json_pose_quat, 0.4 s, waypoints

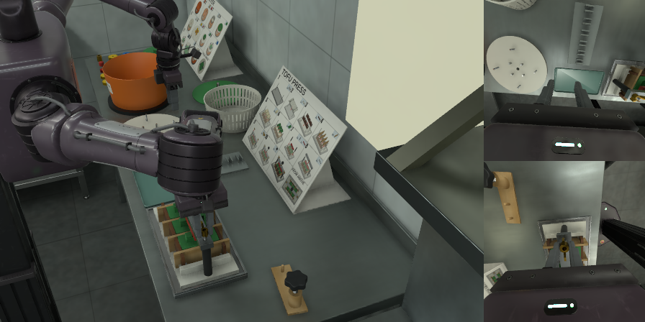R 344 -199 171, 1 0 -100, -100 1 -1, 17. L 409 320 231, 0 0 -100, 0 -100 0, 40. Base. Camera 124 -1076 1008, 28 77 -58, 94 -35 -2
{"right": {"position": [0.344, -0.199, 0.171], "rotation": [0.002, -0.703, 0.711, -0.002], "gripper": 0.017}, "left": {"position": [0.409, 0.320, 0.231], "rotation": [0.000, -1.000, 0.001, 0.000], "gripper": 0.040}, "base": [0.000, 0.000, 0.000]}

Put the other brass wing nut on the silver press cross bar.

{"right": {"position": [0.344, -0.199, 0.163], "gripper": 0.007}, "left": {"position": [0.409, 0.320, 0.232], "rotation": [-0.003, -1.000, -0.005, 0.002]}}
